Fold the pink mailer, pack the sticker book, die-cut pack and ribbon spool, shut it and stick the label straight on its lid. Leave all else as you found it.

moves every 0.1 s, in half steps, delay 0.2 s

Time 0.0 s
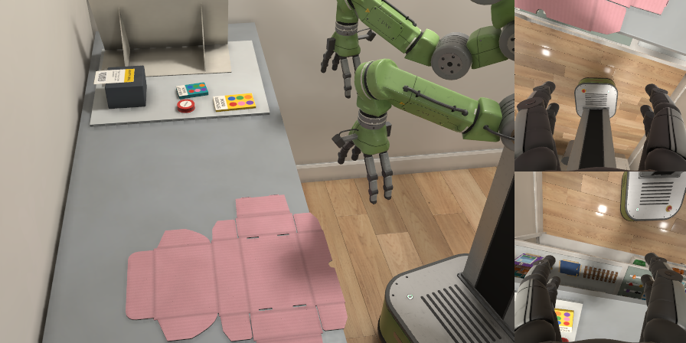C539 R560718621500600500537500407126t518426647i518574647m482574647r482426647e625683591 L561718514500600500463500593126t518574647i518426647m482426647r482574647e635672501

R502498498 L502498498
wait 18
B503498497
B512494491
B524488481
B535482472
B544476465
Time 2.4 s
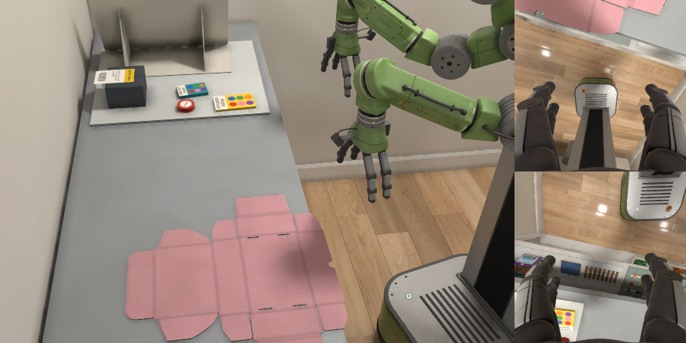C539 R560717622500600500536500407126t518426647i518574647m482574647r482426647e623683591 L559717515500600500464500593126t518574647i518426647m482426647r482574647e632672502

B551472461
L496502504 B554471458
B553471458
R506498500 B549473460
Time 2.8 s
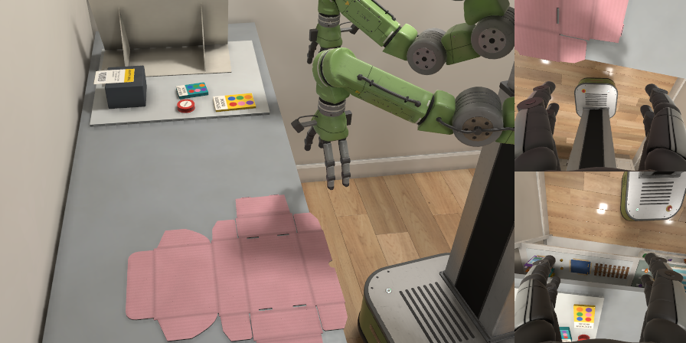C539 R547718635500600500527500404126t518426647i518574647m482574647r482426647e608683598 L536718528500600500473500596126t518574647i518426647m482426647r482574647e609672508

B543476465
B535481471
B525487480
B513493489
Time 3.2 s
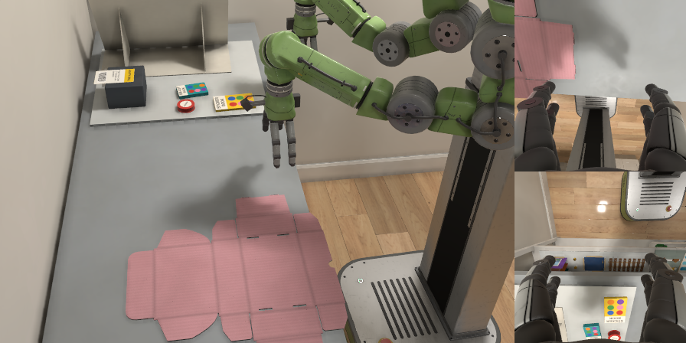C539 R534718653501600500515500401126t518426647i518574647m482574647r482426647e591683608 L511718548500600500484500599126t518574647i518426647m482426647r482574647e581672519

hold
hold
hold
hold
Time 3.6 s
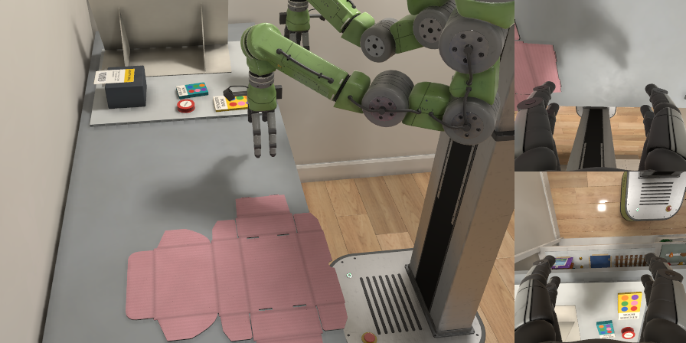C539 R530718659500600500511500401126t518426647i518574647m482574647r482426647e586683612 L503718555500600500488500599126t518574647i518426647m482426647r482574647e572672523

hold
hold
hold
hold
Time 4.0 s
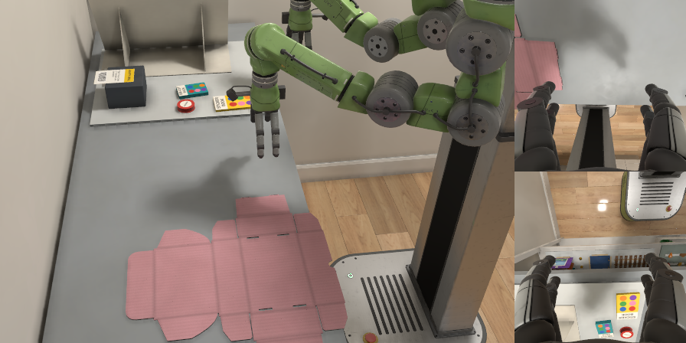C539 R531718658500600500512500401126t518426647i518574647m482574647r482426647e586683612 L504718555500600500488500599126t518574647i518426647m482426647r482574647e572672523

hold
hold
hold
R498500502 L498500502 B500501500
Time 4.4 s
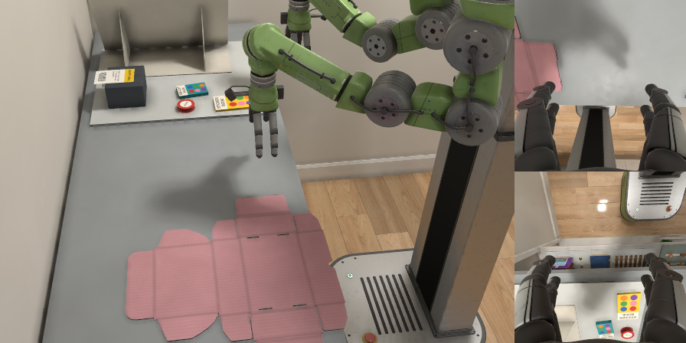C539 R531718659500600500512500401126t518426647i518574647m482574647r482426647e586683612 L504718555500600500488500599126t518574647i518426647m482426647r482574647e572672523

R498500504 L498500506 B499503500
R497498508 L495498508 B498505500
R495496510 L495498508 B497506500
R493496512 L495498512 B496508500
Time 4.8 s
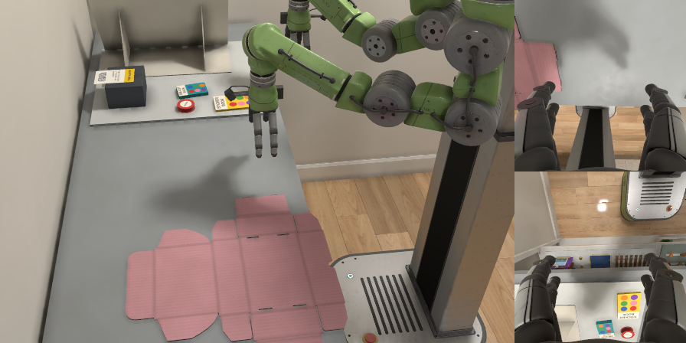C539 R530718659500600500512500401126t518426647i518574647m482574647r482426647e585683612 L503718555500600500488500599126t518574647i518426647m482426647r482574647e572672523

R491498515 L493498516 B495510500
R491498519 L489498519 B494511500
R489498521 L487498521 B494512500
R486498523 L486498523 B494513500
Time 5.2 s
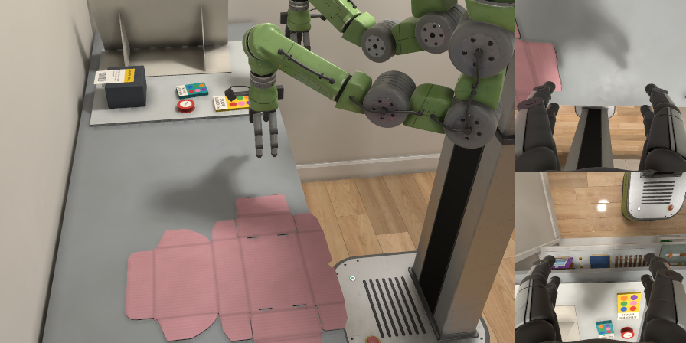C539 R531718659500600500512500401126t518426647i518574647m482574647r482426647e585683612 L503718555500600500488500599126t518574647i518426647m482426647r482574647e571671522

R484498525 L486500525 B493514500
R484498525 L484500525 B493514500
R486498525 L486498525 B493515500
R486498527 L486496525 B493515500
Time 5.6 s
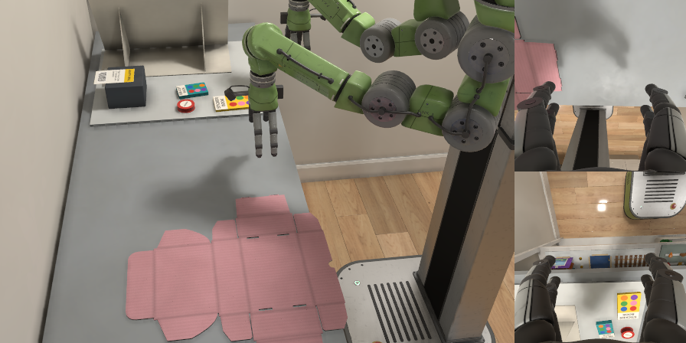C539 R530718659500600499512499401126t518426647i518574647m482574647r482426647e584682611 L503718555500600500488500599126t518574647i518426647m482426647r482574647e570670520

R484496527 L484498527 B492515500
R486496525 L484498525 B493514500
R486498523 L486498525 B493514500
R486498523 L488498523 B494513500
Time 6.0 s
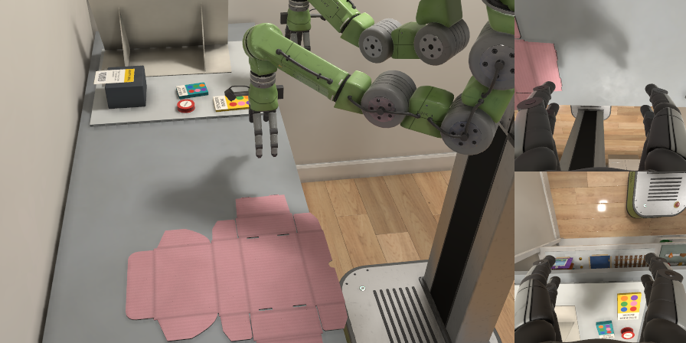C539 R531718659500600500512499401126t518426647i518574647m482574647r482426647e583682610 L503718555500600500488500599126t518574647i518426647m482426647r482574647e570669518

R489498521 L489498519 B494512500
R491496517 L491498517 B495510500
R491498513 L491500515 B495509500
R493498512 L493498514 B496508500
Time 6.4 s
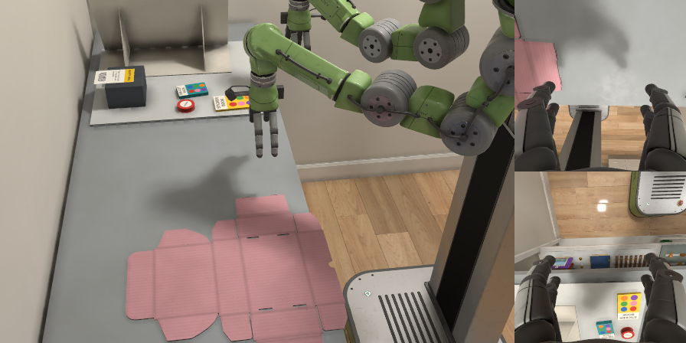C539 R531718659500600500512499401126t518426647i518574647m482574647r482426647e583681609 L504718555500600500488500599126t518574647i518426647m482426647r482574647e569667517

R495498510 L495498510 B497506500
R498498506 L498498506 B498504500
R500500504 B499502500
hold
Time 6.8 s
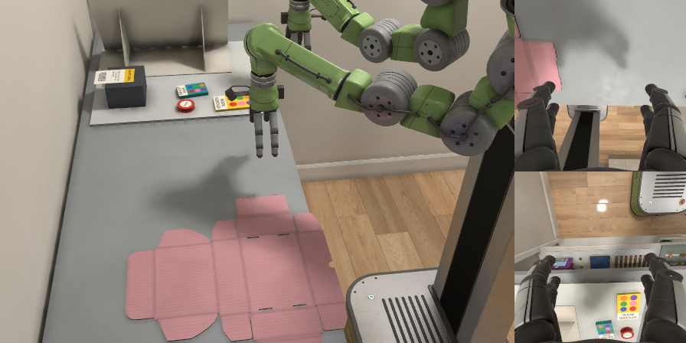C539 R531718659500600500512500401126t518426647i518574647m482574647r482426647e583681608 L504718555500600500488500599126t518574647i518426647m482426647r482574647e569666516

hold
hold
hold
R502496496
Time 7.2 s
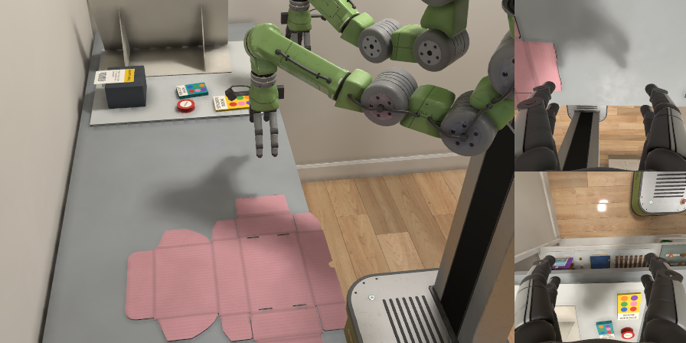C539 R531718659500600500512500401126t518426647i518574647m482574647r482426647e583681608 L504718555500600500488500599126t518574647i518426647m482426647r482574647e569666515

hold
hold
hold
R497498480t500501501i500498501m500498501r500502501 L503498478500484500500t500499501i500502501m500502501r500498501
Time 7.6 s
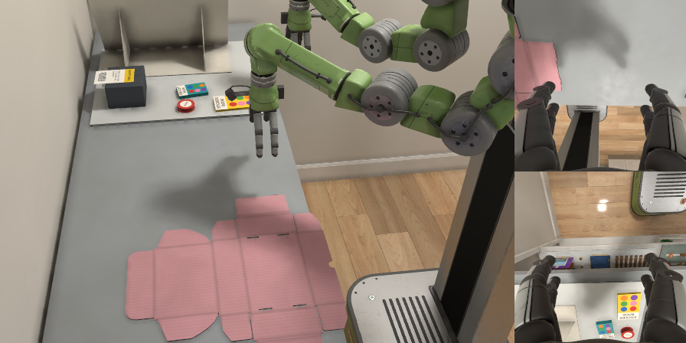C539 R531718659500600500512500401126t518426647i518574647m482574647r482426647e583681608 L504718555500600500488500599126t518574647i518426647m482426647r482574647e569666515

R491498459500500502500t500507502i500490503m500490503r500510503e507500480 L503498458500468500500t500493502i500510503m500510503r500490503
R488498445t500503500i500497500m500497500r500503500 L506500444500462500500t500498500i500502500m500502500r500498500
R488496441502500502500t500508502i500488503m500488503r500512503 L506500440500460500500t500497499i500503499m500503499r500497499
R488498441502500504500t500498498i500503498m500503498r500497498 L508500440500460500500t500498498i500500498m500500498r500499498
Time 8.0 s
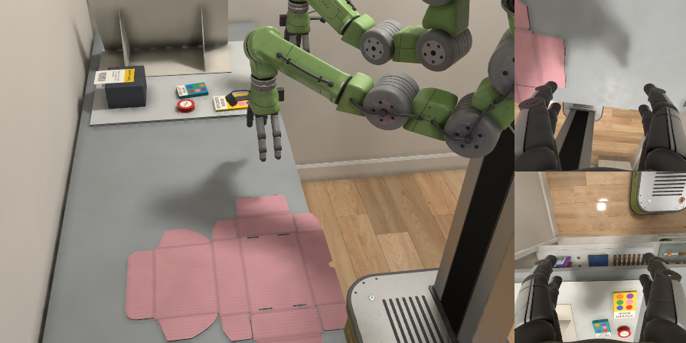C539 R529718654500600500512500401123t518430648i518569648m482569648r482431648e583681606 L504718550500600500474500597124t518570648i518431648m482431648r482569648e570667513

R488500443t500502499i500500498m500500498r500500498 L506498440500462500500t500497499i500502499m500502499
R488500445 L506498442500462500500t500496500i500504500m500504500r500496500
R486498445500498502500t500507502i500491502m500491502r500509502 L506498442498460500500t500496500i500505500m500505500r500495500
R486498443t500501500i500499500m500499500r500501500 L506500440498460500500t500496500i500505500m500505500r500495500
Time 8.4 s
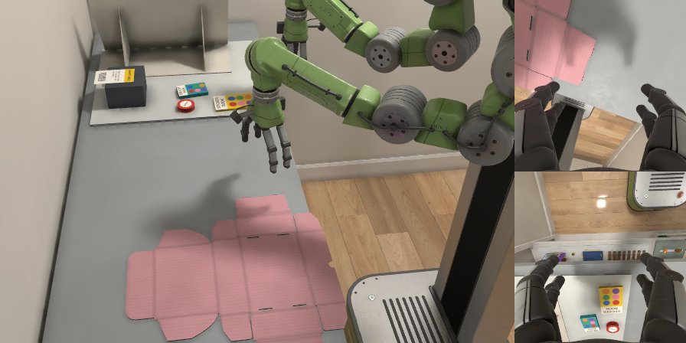C539 R526718642498600501511501401119t518432647i518567647m482567647r482433647e586683599 L505718537500600501448499585119t518567646i518433647m482433647r482567647e574671506

R488498443500500504500t500504500i500494501m500494501r500506501 L508500440500462500500t500497500i500504500m500504500r500495500
R488498443t500512501i500481502m500481502r500519502 L506498440500462500500t500497500i500504500m500504500r500496500
R488498443500500502500t500502499i500499499m500499499r500501499 L506498440500462500500t500495500i500504500m500504500r500496500
R488498443500500502500t500500499i500502499m500502499r500498499 L506498442498462500500t500497500i500504500m500504500r500495500
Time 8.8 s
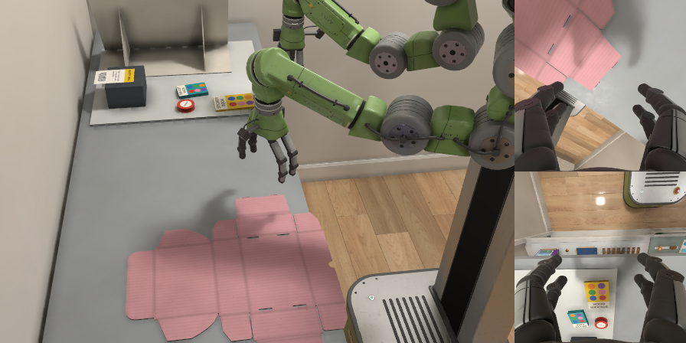C539 R523718630496600501512502401109t518437648i518562648m482562648r482438648e587685595 L506718525499600500425499567108t518563647i518439647m482439647r482561647e577673501

R488498443500500504500t500504499i500495499m500495499r500505499 L508500442498462498500t500495500i500504500m500504500r500495500
R488500443t500499499i500503498m500503498r500497498 L508500440500460498500t500498500i500504500m500504500r500495500
R488500443500498502500t500504500i500496500m500497500r500504500 L506500440500460500500t500495500i500504500m500504500r500495500
R486498443502498502500t500500499i500504499m500504499r500496499 L506500440500462500500t500497500i500505500m500505500r500495500
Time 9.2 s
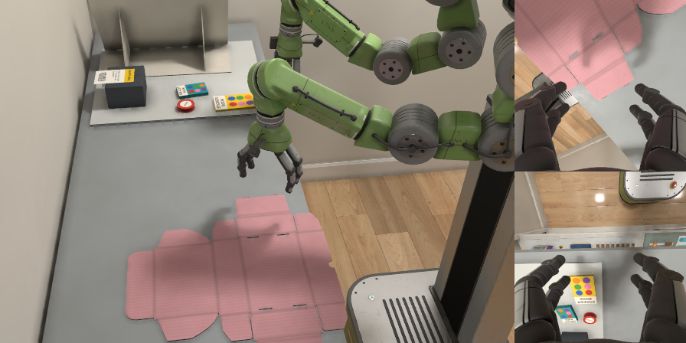C539 R520718618494600502512503401095t518443647i518554648m482554648r482446648e589687591 L507718513500600500410500543099t518557647i518443647m482443647r482556647e579675496

R486498445t500503500i500499499m500499499r500501499 L506498442500462500500t500495500i500505500m500505500r500495500
R488498445500500504500t500504500i500495500m500495500r500505500 L506500442498462500500t500492500i500505500m500505500r500495500
R488498445t500503500i500500499m500500499r500500499 L506500442498462500500t500495500i500505500m500505500r500495500
R488498443500500502500t500503500i500497500m500497500r500503500 L508500440500460500500t500493500i500505500m500505500r500495500
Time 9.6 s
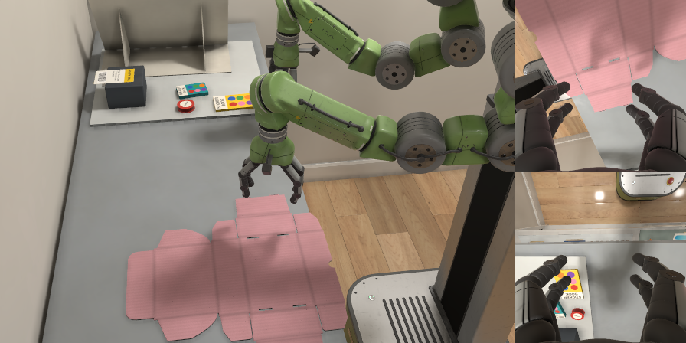C539 R517718607493600503512504401095t518444647i518555647m482555647r482445647e589688588 L508718501500600500401500516088t518553647i518448647m482448647r482550647e581677491

R486498443500500502500t500509500i500488500m500488500r500512500 L506498442500460500500t500497500i500505500m500505500r500495498
R488498443500500504500t500502500i500498500m500497500r500502500 L506498442500462502500t500494497i500505499m500505499r500495497e509496481
R488498445t500506500i500489500m500490500r500511500 L506498442500462504500t500497499i500505497m500505497r500494494e513496481
R488498445500500502500t500497500i500503500m500502500r500497500 L508498442500462506500t500495494i500505495m500505495r500496494
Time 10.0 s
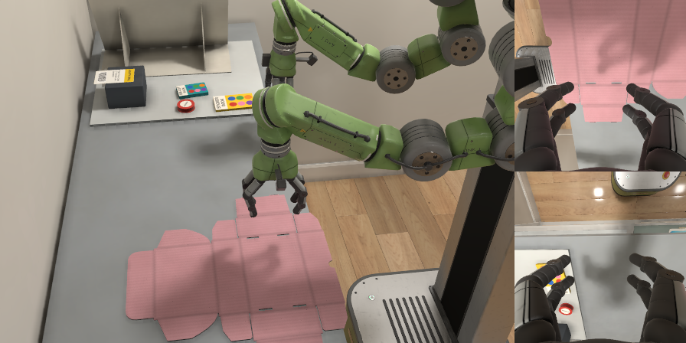C539 R514718595491600503512504401080t518451647i518548647m482548647r482452647e588690586 L509718489500600500401500487076t518545646i518454647m482454647r482544646e583678487

R488500445500500502500t500499500i500495500m500495500r500505500 L508500442500462506500t500495493i500505493m500505493r500496493
R488498445500498504500t500501500i500503500m500502500r500497500 L506500442500462504500i500504493m500504493r500497494
R488498445i500499500m500500499r500501500 L508500442502462504500t500496494i500504493m500504493r500496493
R486498445500500502500t500504500i500497500m500497500r500503500 L508498442502462506500i500504493m500504493r500497495
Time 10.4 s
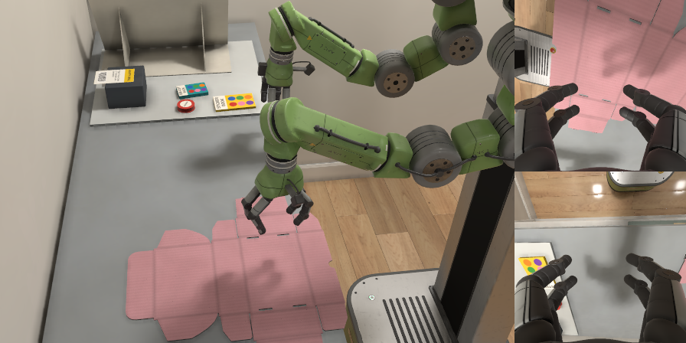C539 R511718583489599504512505401079t518451647i518545647m482545647r482455647e586691583 L510718476495600500409496460061t518538640i518461641m482461641r482537638e585679483

R486500445502500502500t500507500i500489499m500489499r500511499 L508498442500462506500t500498497i500505493m500505493r500495495
R488500445t500501500i500499500m500499500r500501500 L506500442500462504500t500498497i500505495m500505495
R488498445500500504500t500507499i500491499m500490498r500509499 L506500442500460504500t500495496i500505498m500505498r500495499
R488498445t500501497i500502497m500502497r500498497 L506500442500460506500t500497497i500504500m500504500r500496500
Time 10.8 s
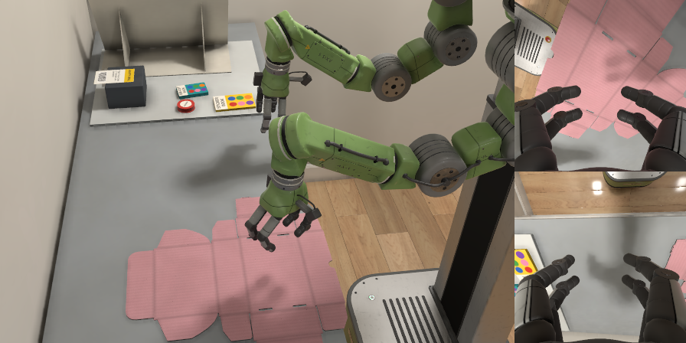C539 R507718571488599505513507401067t518457647i518540647m482540646r482460647e583692580 L511718464492600499424493436052t518535635i518467632m482467632r482532631e587682479

R488498445500500504500t500505499i500496499m500496499r500504499 L508498444500462506500t500495498i500505500m500505500r500495500
R488498445t500512498i500485497m500486497r500515497 L508498444502462506500t500497499i500505500m500505500r500496500
R488498445t500502495i500500494m500500494r500500494 L506498444502462504500t500495500i500505500m500505500r500495500
R488498445500498502500t500501498i500500499m500500499r500500499 L506498444500462504500t500494500i500505500m500504500r500496500
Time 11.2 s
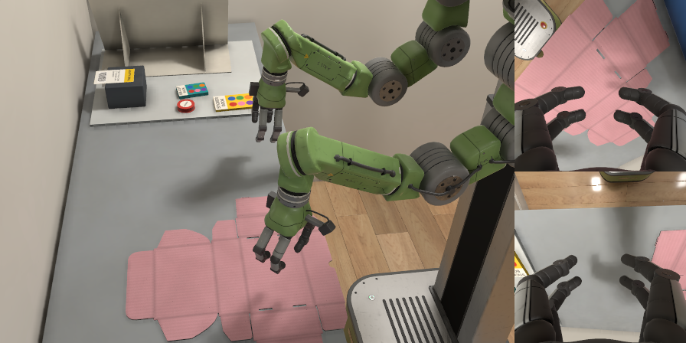C539 R504718560486599505512507401061t518461645i518537645m482537644r482463645e579692575 L512718452489599497445491417042t518530631i518473631m482473631r482527631e587684475

R488498445500498504500t500505498i500494497m500494497r500506497 L506498444500462506500i500505500m500505500r500495500
R488498447t500498497i500503495m500503495r500497495 L508500442500462506500i500504500m500504500r500496500
R488498447500500504500t500498494i500503493m500503493r500497493 L508498444500462506500t500497500i500505500m500505500r500495500
R488498445t500496495i500506494m500505494r500494494 L508498444500462504500t500497500i500504500m500505500r500495500
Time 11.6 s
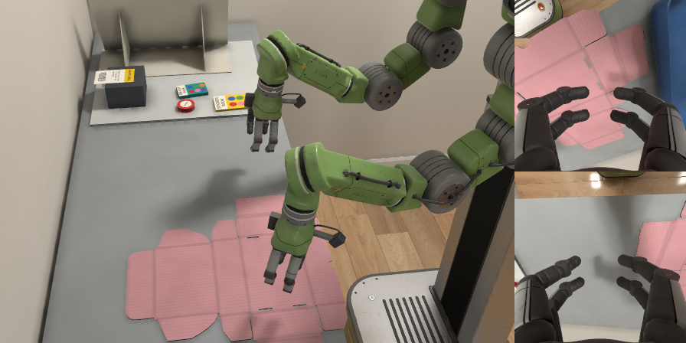C539 R501718548484599506513508401047t518467642i518530642m482530641r482470642e575692570 L513718440486599495471491405030t518524631i518478631m482478631r482522631e587686472

R488498447t500500496i500500494m500500494r500500494 L506498444500460504500t500494500i500505500m500505500r500495500
R487498451500500502500i500498495r500502495 L505498448500460506500t500496500i500504500m500505500r500496500
R489498457500500504500t500501498 L505498456500464506500t500496500m500503500r500497500
R496498476t500503495 L504498476500478504500t500496500i500502500
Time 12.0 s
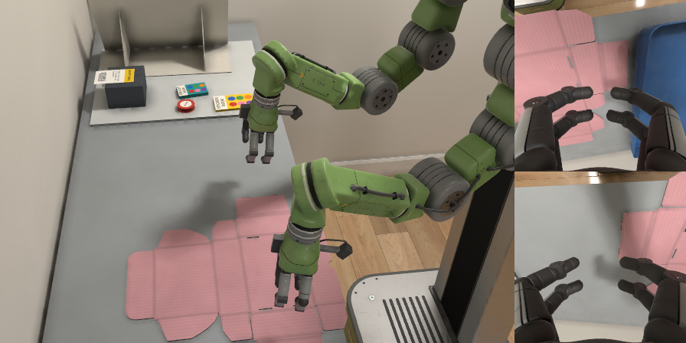C539 R498718536483598506513508401052t518465636i518533633m482533633r482467633e570692564 L514718427485598491500491400020t518519631i518483631m482484631r482516631e586687467

Rt500504500i500495499m500495498r500505499 L505498492t500499499i500503499m500503499r500497499
Rt500501500i500500499m500500499r500500499 Lt500496497i500508496m500508496r500492496
Rt500501499i500499499m500499499r500501499 L502496504t500498500i500501500m500499500r500500501
R502498502t500500497i500502500m500502501r500498500 Li500498501m500498501r500502501
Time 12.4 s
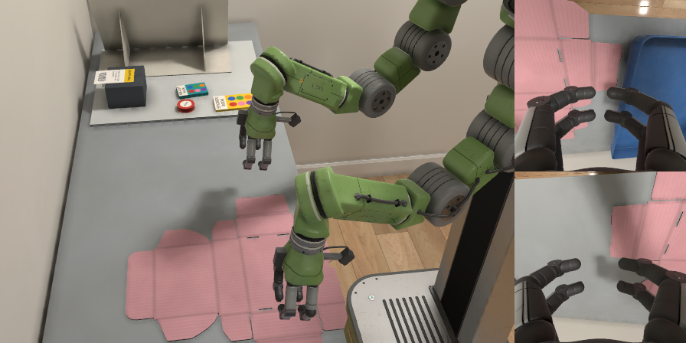C539 R497718531482598506512509401046t518468633i518530631m482530630r482470631e569691561 L514718422484598489513491401014t518516631i518487630m482487630r482513630e585688465

hold
L502498502
R504498502m500501500 L502496504
hold
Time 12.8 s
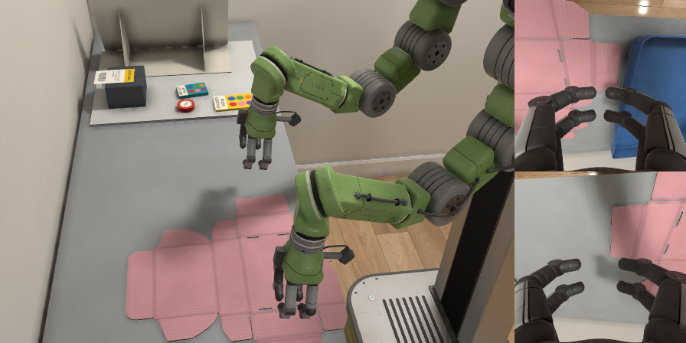C539 R497718531481598506512508401047t518468631i518531630m482531631r482469630e569691561 L514718422484598489513491401011t518514631i518487630m482487630r482513631e585688465

hold
hold
hold
R489512481496500506500 L526516500494498494500
R477526458489500513500 L548534499489498489500
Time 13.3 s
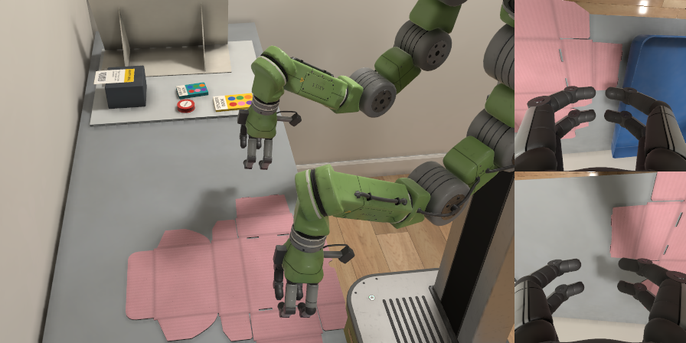C539 R497718532481598506513508401048t518468631i518531631m482532631r482469631e569691561 L514718423484598489513491401012t518514631i518486631m482486631r482514631e585688465

R468536440483500515500 L560544500485498487500
R463540429483500517500 L564544498483498487500
R461542427483500517500 L566546498483498487500
R461544427483500517500 L564548498485498487500
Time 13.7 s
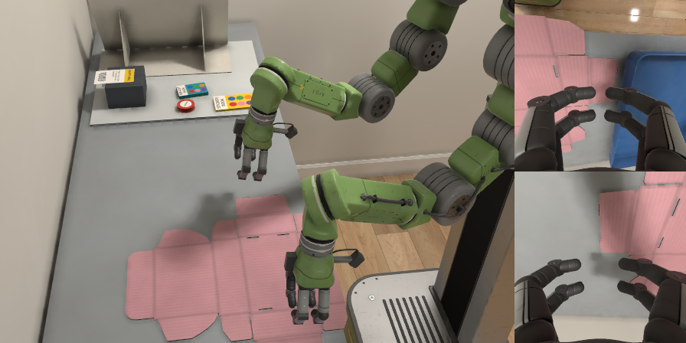C539 R492723524475597500512503401048t518468631i518531631m482532631r482468631e568695559 L522724422490598482513484402012t518514631i518486631m482486631r482514631e591691469

R463548431481500517500 L560550500485496485500
R468552438483500517500 L552552500485498487500
R481552459487500513500 L534552500489498491500
R491546481491500507500 L518546501494498496500
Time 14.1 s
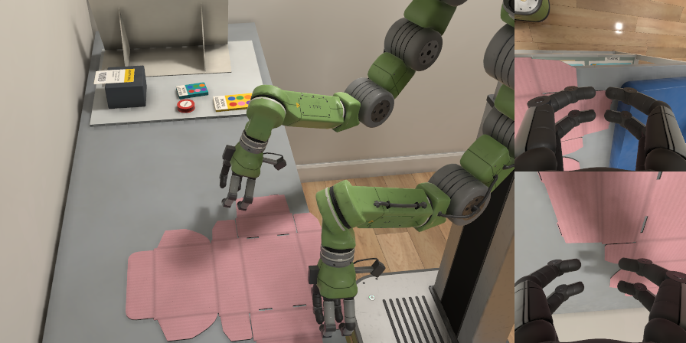C539 R483732508465593490512493401048t518468631i518532631m482532631r482468631e567695556 L536734421500596471513471405012t518514631i518486631m482486631r482514631e601697475

R498536498 L506536502
R502526504 L502524504t500503500i500498500m500497500r500502500
R501514514 L499512514i500497500r500503500
R498506526 L498510526500500498500r500502500
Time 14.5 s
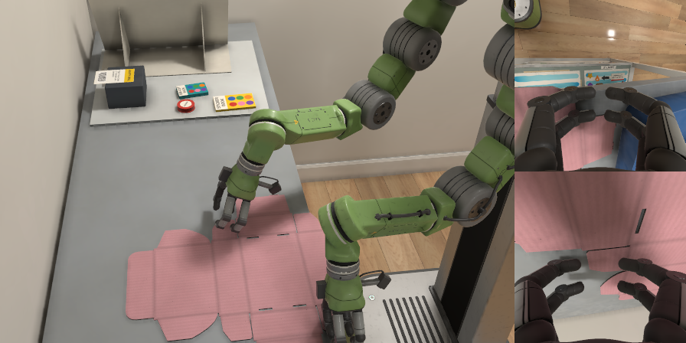C539 R480742502460590484512488401048t518468631i518532631m482532631r482468631e568696556 L540744421504594466512466407012t518514631i518486631m482487630r482514631e605700477

R495502540 L493508542t500503500i500492502m500491502r500504500
R494500554 L490506557t500501500m500491503r500502500
R493500572 L487506571t500504500i500487502m500486503r500505500
R490500584500500502500 L485506581t500501500i500490503m500489504r500501500
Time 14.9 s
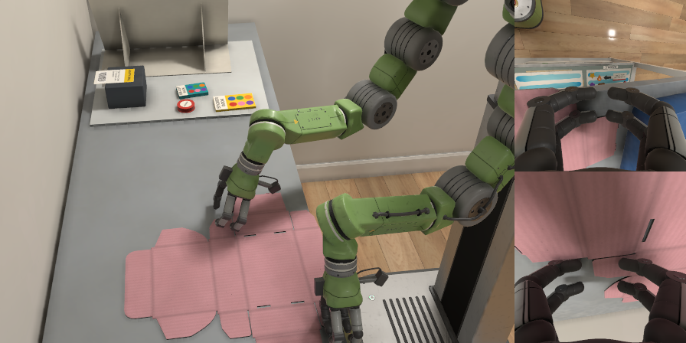C539 R480744507460590484512488401047t518469630i518532631m482532631r482468631e569698558 L539744425504594467512466407014t518517631i518487629m482488628r482517631e605701478

R490502588t500499500 L484504585t500506500i500485502m500484503r500505500
R490502586 L484504585t500501500i500490502m500489503r500501500
R492502586 L484504585t500506500i500486501m500484502r500506500
R492500584 L484504583t500501500i500492501m500490502r500502500
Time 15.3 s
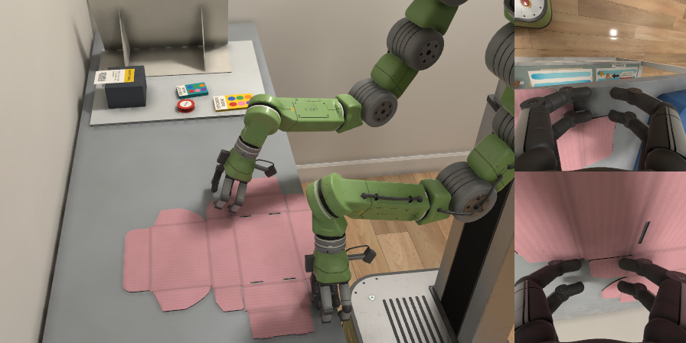C539 R478744523459590484513488402047t518469630i518532631m482532631r482468631e572701566 L536744440504594466512466407025t518520631i518479630m482480630r482520631e606701481

R493500576 L487504575t500507501i500488501m500486501r500507500
R492500564 L490504565498502498500t500502500i500493501m500492501r500503500
R495500548t500499501 L493504550t500507499i500489500m500488500r500507499
R498498534t500498502i500501501m500501501r500499501 L496502536i500492500r500505500
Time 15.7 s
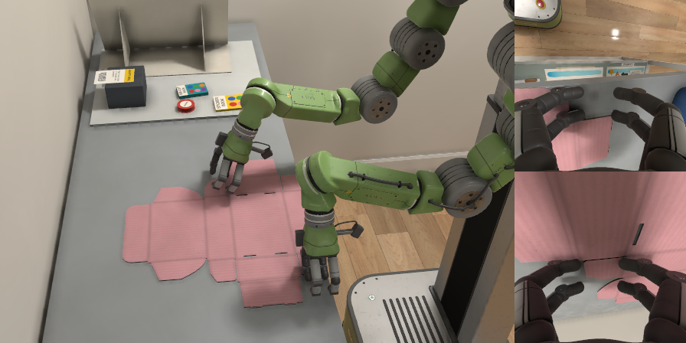C539 R476744540459590484513488402047t518468630i518532631m482532631r482468631e573703572 L532744456504594467512466407039t518525631i518470631m482470631r482525631e605700484

R499484518502502496500t500497503 L499490520500500500500t500504500r500504500
R500468504503500490500t500496505i500503504m500503504r500497504 L497474510500498500500i500497500
R511452493507498482500 L486454503506488502500i500504500m500498501
R529448482510498477500t500500501i500502503m500502503r500498503 L466446502514478507500i500507500m500507500
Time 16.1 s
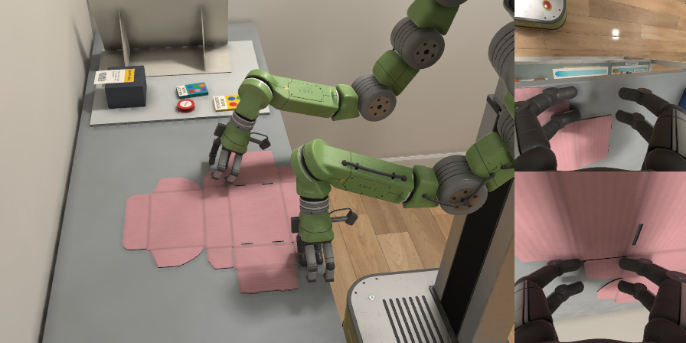C539 R475743547460590484512488401050t518467632i518532631m482533631r482468631e573703575 L531743463504594466511466407054t518531630i518461631m482462630r482531631e604700485

R559460464512498473500t500499502i500503504m500503504r500497504 L430460503519472509500i500507500m500509500
R583482452512500471500t500500501i500502502m500501502r500498502 L399480505519470509500
R592500446512498471500t500497506i500504506m500504506r500496506 L381492506519470509500
R581510451512498471500t500499502i500501502m500501502r500499502 L377496508519470511500
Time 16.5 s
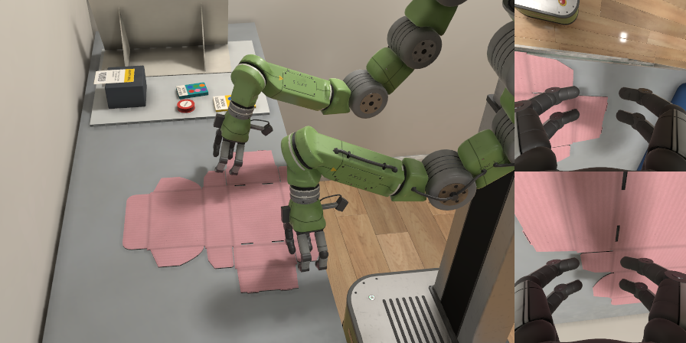C539 R481734544474596490512492401055t518465635i518536635m482536636r482464635e567699571 L523734464504597475525474407050t518531631i518466631m482464631r482531631e594695484

R556522468510498473500t500495506i500504506m500504506r500496506 L377494508519470511500
R531532484510498477500t500499501i500501501m500501501r500499501 L383494508519470511500
R513532493505500484500t500496505i500504505m500503505r500496505 L399494509519470513500
R506526498m500502503 L417496506519470513500
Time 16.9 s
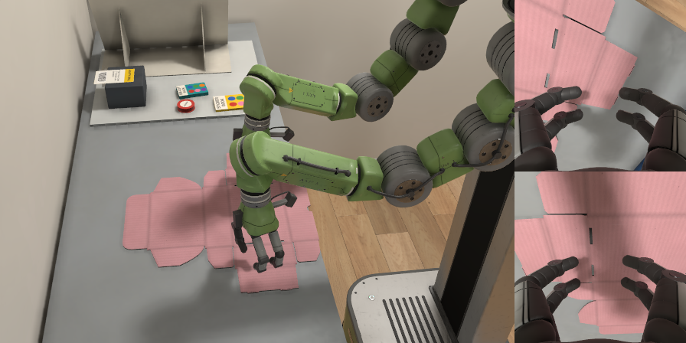C539 R497736535493600498512498401061t518462640i518539640m482539640r482461640e569697566 L497734466503599489546489412048t518532631i518468631m482468631r482531631e570689480

R504524500 L442496504519470513500
R504524500t500499501 L460496503519472513500
R504514500 L480498501513482509500
R504514502r500501501
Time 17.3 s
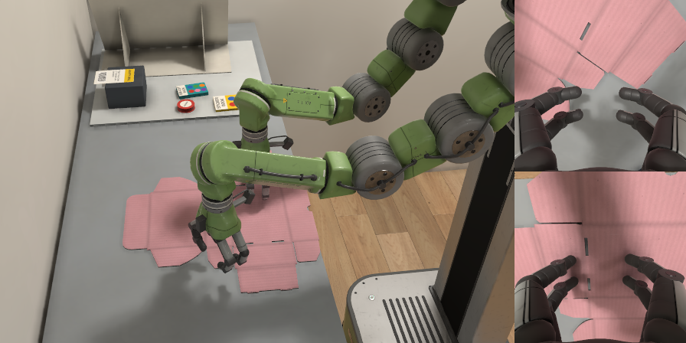C539 R499742534500600500512500401069t518458645i518543645m482543645r482457645e568697565 L479733467497600502565504424048t518532631i518468631m482468631r482531631e557681476

Ri500500501m500501501
Rr500502501 L500500502
Rt500499500
hold
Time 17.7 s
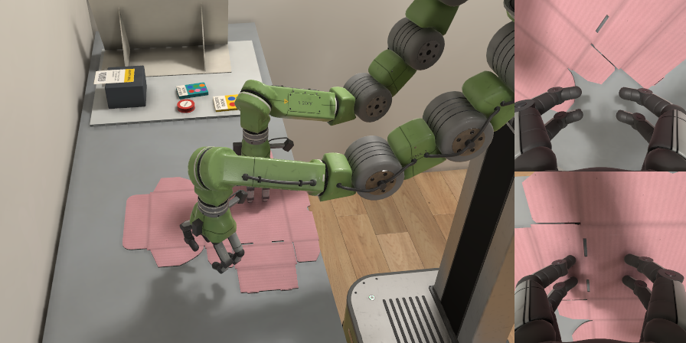C539 R499742533499600500512500401069t518457645i518543645m482542645r482456645e568697565 L476733467493599508570510430048t518532631i518468631m482468631r482531631e556680475

Rr500503501
Ri500501501 L500500500
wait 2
Rm500502500r500504501 L496526504
Rm500502501r500504502 L492550505498502500500
L492556505500504500500
L492544505
